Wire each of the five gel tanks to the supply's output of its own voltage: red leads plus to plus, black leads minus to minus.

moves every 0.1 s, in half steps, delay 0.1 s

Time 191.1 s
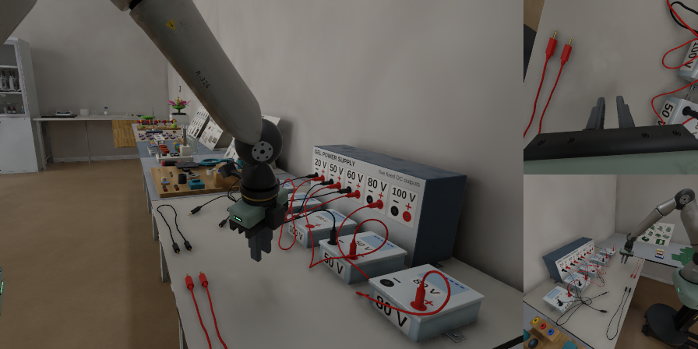C515 R499578388501596527568479571018e443455344

R443514489518520527500e514502454
R443514489521520526500e514504454
R444514490521520526500e515506455
R444514490521520526500
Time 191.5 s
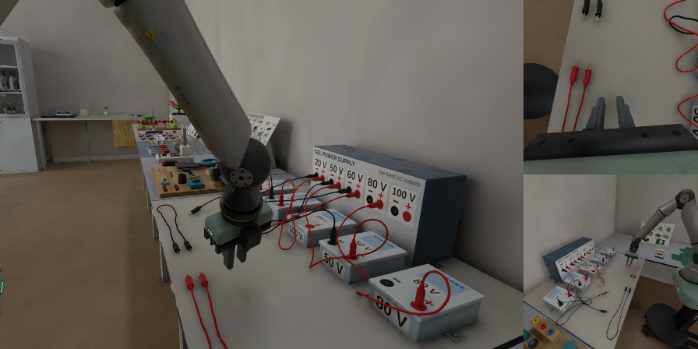C515 R486581386487590543581485556018e446456334

R444512490521518526500
R446512488519518525500
R449512490518518524500
R454510489516516523500
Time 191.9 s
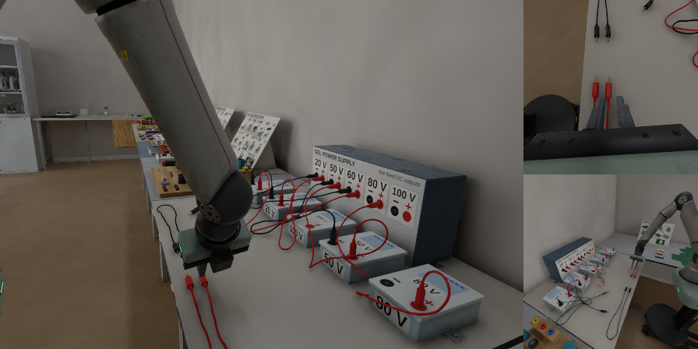C515 R474584383479579558591494542018e450459323

R465508491514512519500
R476504496509508511500
R487502498506506506500
hold
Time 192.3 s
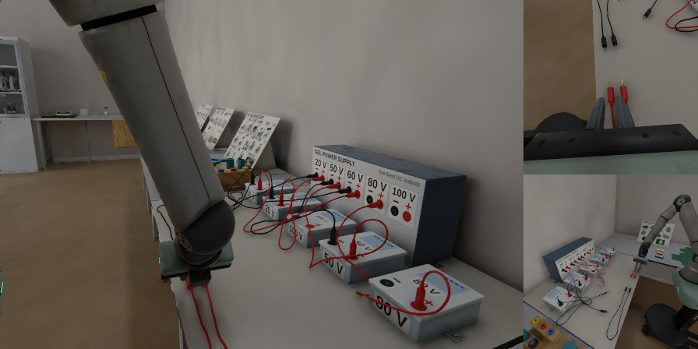C515 R468585382476572565594500535018e452461317

hold
hold
R498504506
R495510511498498499500
R491518521498496499500
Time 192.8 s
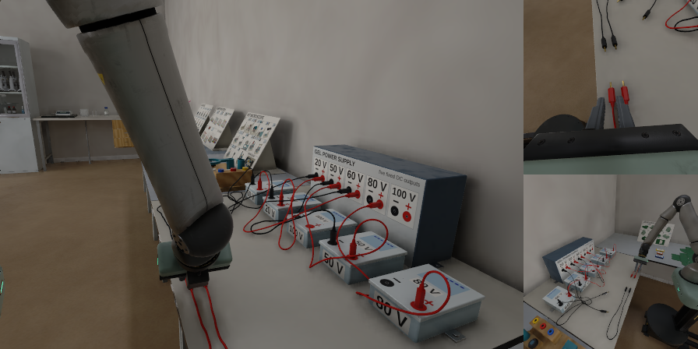C515 R468585383476572565594500535018e453462318

R490524527
R494526520499498502500
R497524512
R498518506
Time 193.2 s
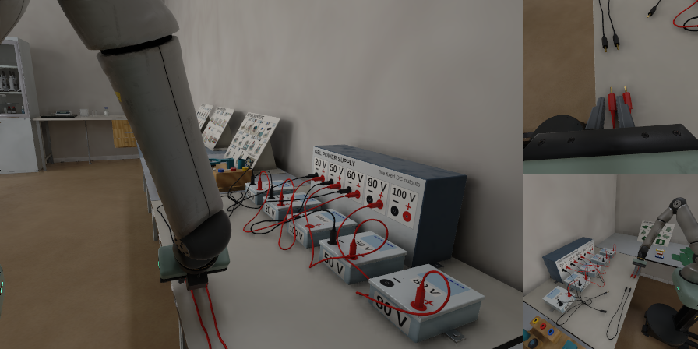C515 R466590388474572564593501537018e458467320

R499510502
R500504500
hold
hold
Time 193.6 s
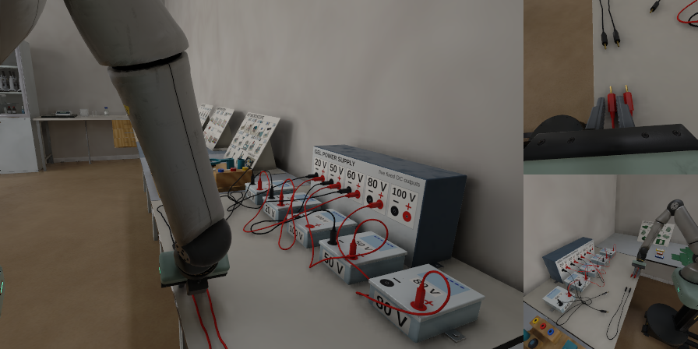C515 R466593388474572564593500537018e459468319

R501500498500500500481
hold
R500500500
hold
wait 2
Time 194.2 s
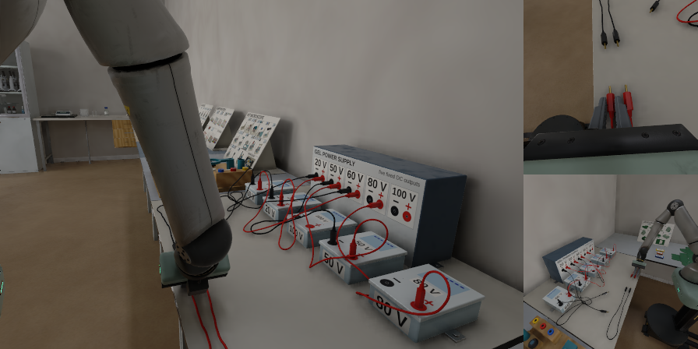C515 R466593388474572564593500537012e459468319

R500492500
R504484501500502500500
R514472504500506500500
R529460507502512501500
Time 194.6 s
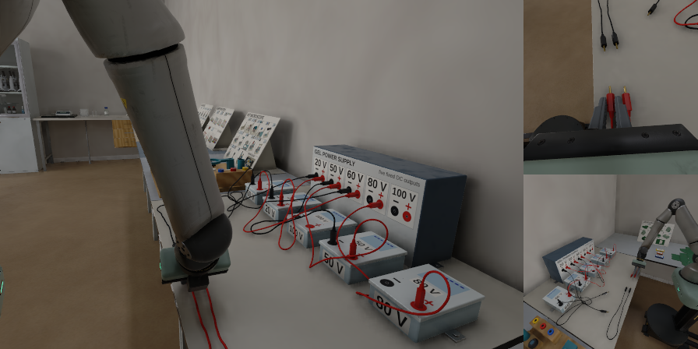C515 R467589388476572565594501535012e456465320

R548450510502520504500
R565446514504528505500
R575446516504534505500
R580446517503536507500
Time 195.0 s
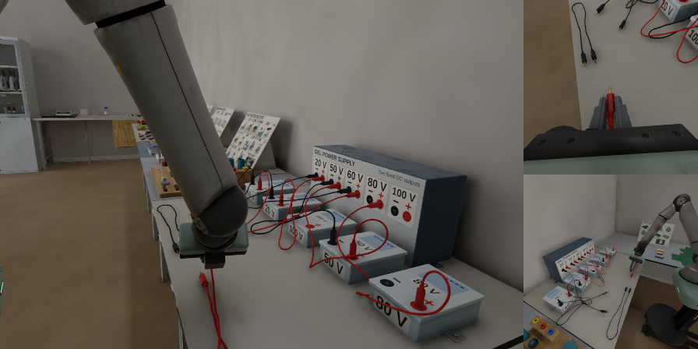C515 R481577391487570570599503515012e450459321

R583444519503536507500
R583446519503536507500
R583446519504536505500
R584446517502536504500
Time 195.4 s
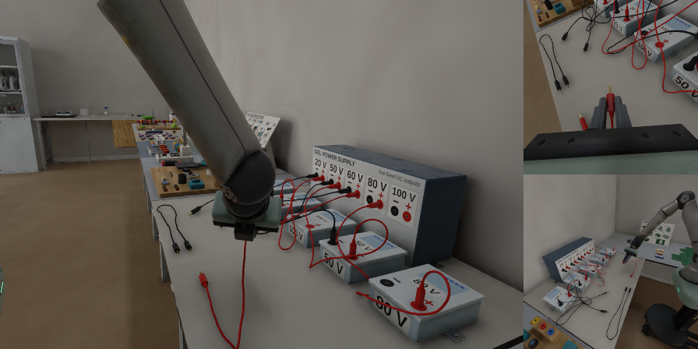C515 R499565395503568573599509488012e446456324

R584446517501538506500e487490513
R582446518503538507500
R583450519504536505500
R585456520502536504500
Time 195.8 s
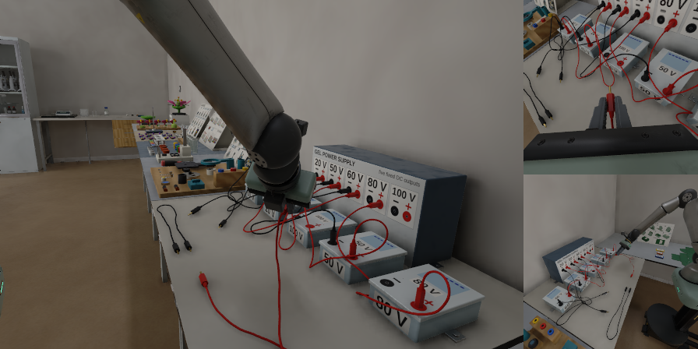C515 R518553399520568571591514461012e444455328

R590466519501538506500
R592476520503536507500
R595488520504536505500
R598498519502538504500
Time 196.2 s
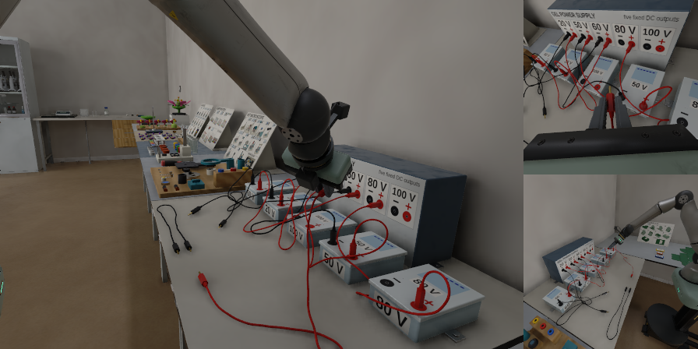C515 R539548404536568564576519438012e448458336

R593510519501538506500
R589522518501536506500
R582540514502536504500
R576554512502534504500
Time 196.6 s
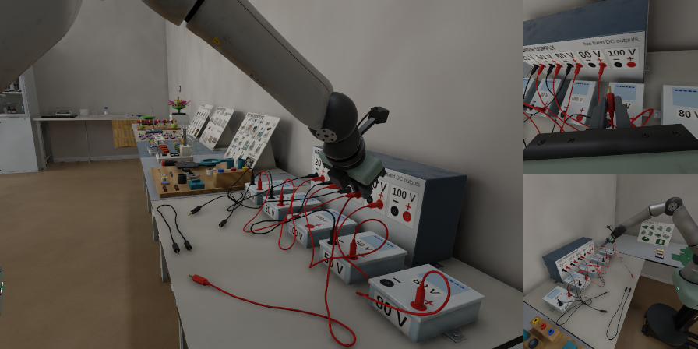C515 R558552407549569554555523420012e456467348

R566558513502530504500
R556554513501522503500
R544542510499514502500
R532530509
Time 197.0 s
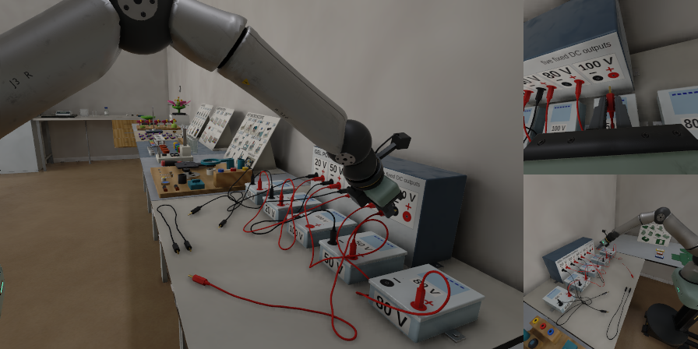C515 R571563410555570545540526412012e462480359

R520518506500502500500
R512510503
R506504502
hold
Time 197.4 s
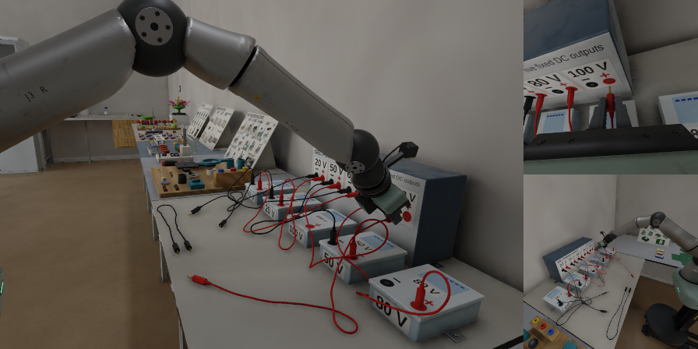C515 R574565411556570545539526411012e464484361

hold
hold
R503500502500502500500
R507498504
R510500507499502497500
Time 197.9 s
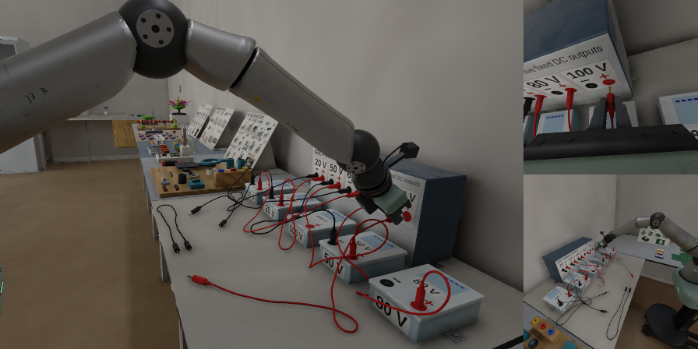C515 R575565412556570544538526411012e464485362

R511500505
R508500506500500500500
R508498503
R506500502
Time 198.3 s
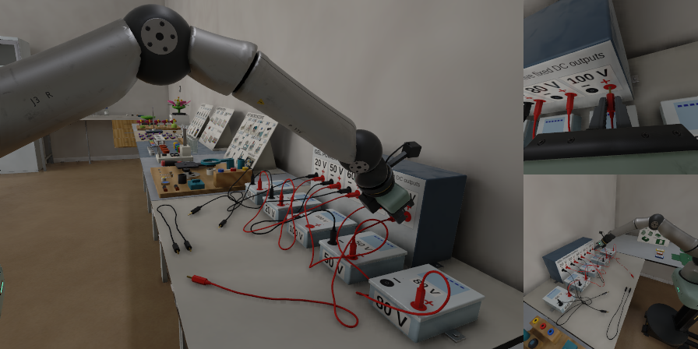C515 R577565413557570544538525411012e465487363

hold
hold
R506500502
R511500505
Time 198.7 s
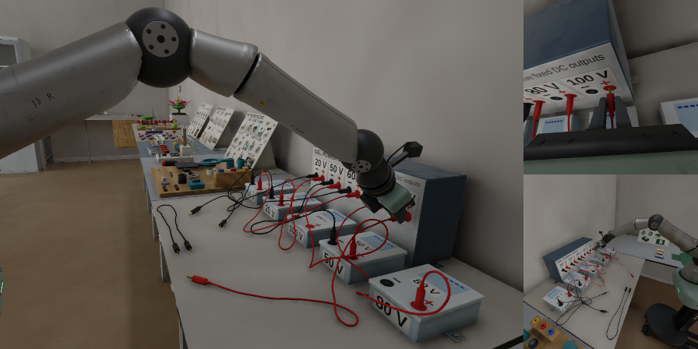C515 R578565413557570544538525411012e465488364

R516500505
R517498507
R517498507
R521496509
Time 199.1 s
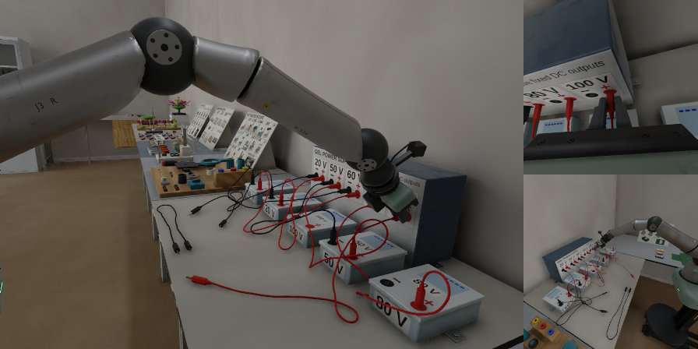C515 R580565414556570544538525411012e466491365

hold
hold
R504498501
R497500498
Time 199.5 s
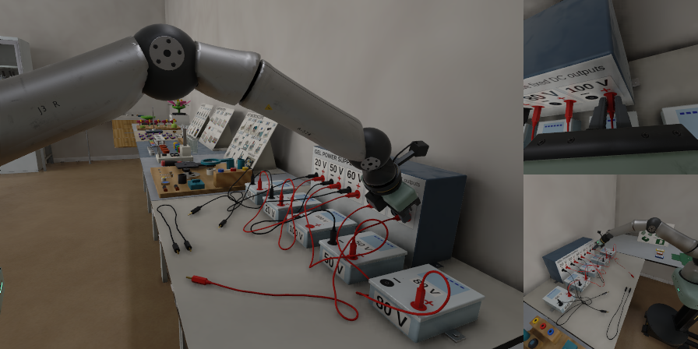C515 R580565414556570544538525411012e466491365

hold
R497500498
hold
hold
R497500498500500500510
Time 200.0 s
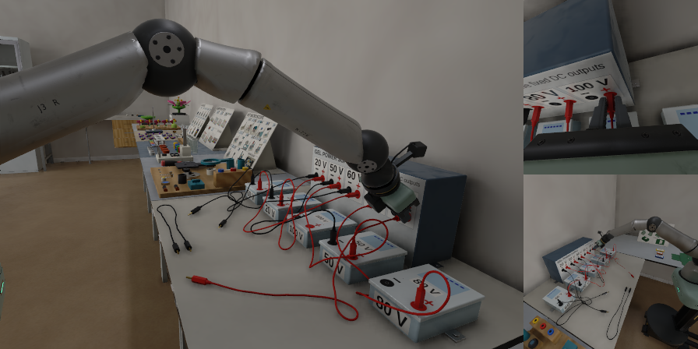C515 R580565414557569544538525411012e466491365

R497500498500500500506
hold
hold
R497498498
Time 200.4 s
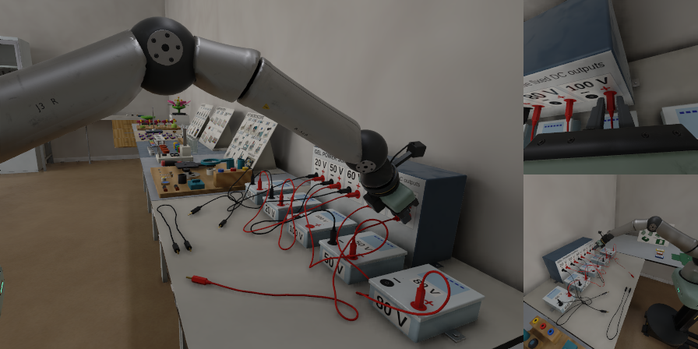C515 R580565414557569544538525411018e466490364

R493494496
R487486491500498500500
R476476486500494500500
R465470484500488500503
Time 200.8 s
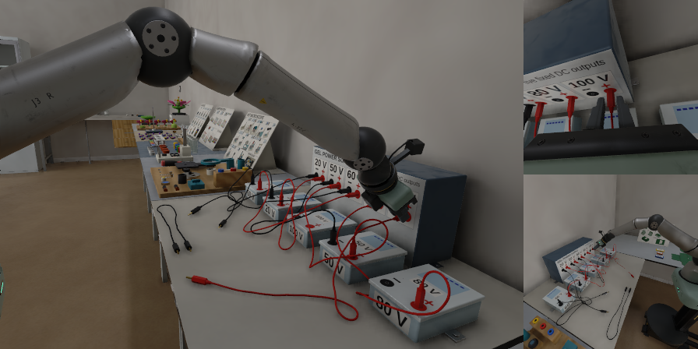C515 R577562412556569545540525412018e464485362

R457468486499480497500
R453470488501472496500
R449470490501466496500
R446474491501464496500
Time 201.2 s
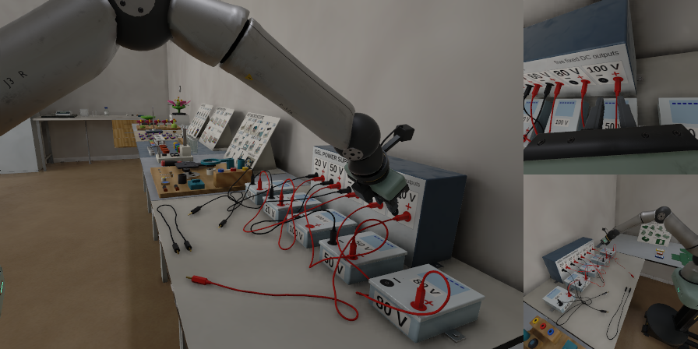C515 R566555409549568555557523421021e461475350

R445474492501462496500
R446478491501462496500
R444484490499462497500
R443490489499462497500
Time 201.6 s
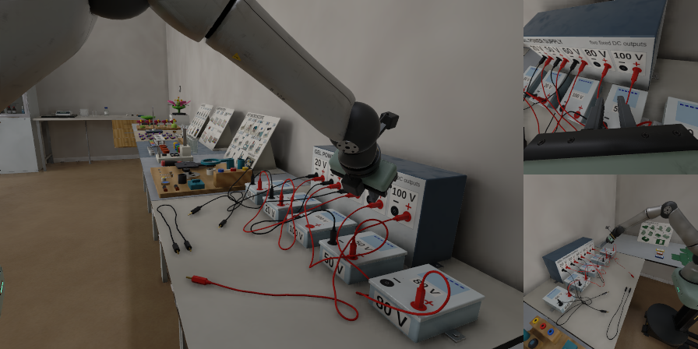C515 R554551407534566567578521440021e459469341

R444496487501462496500
R445500485501464496500
R442504486501464496500
R441504485501462496500
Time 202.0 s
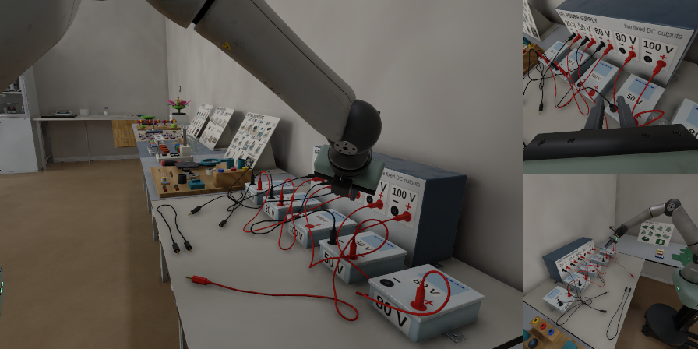C515 R541550404516565574592517464021e458467335

R443506484501462496500
R444512487499462497500
R446518488499464497500e508506481
R447522486501464496500
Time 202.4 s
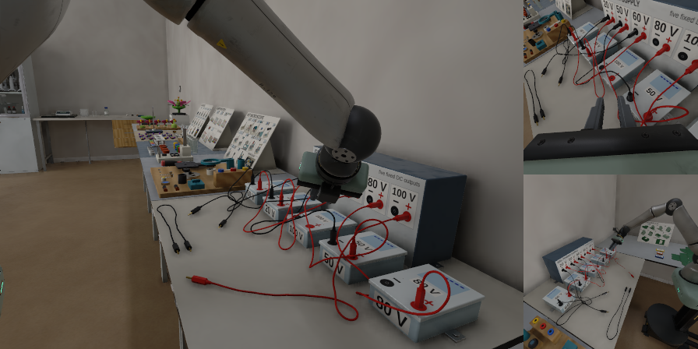C515 R528553401497565576599514492021e458467330

R449528486501462496500
R450532489501462496500
R451532487501464496500
R449530486501464496500
